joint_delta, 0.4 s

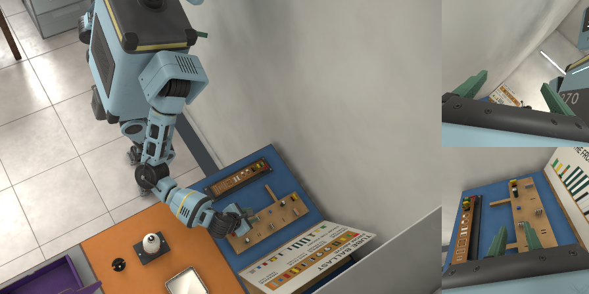R joints -18 29 69 89 -95 80 -67, 196 -677 893, 76 13 -64, 17 -99 0, 34. L joints -23 9 -6 127 -50 54 -74, 253 94 1031, 45 -75 49, -83 -14 54, 110. Torso joints 497. Base. Camera -294 -1039 2464, 28 38 -88, 92 -38 13

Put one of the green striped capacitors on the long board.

R513589530268546526348500 L501500500502500499501500 T499 B500500500
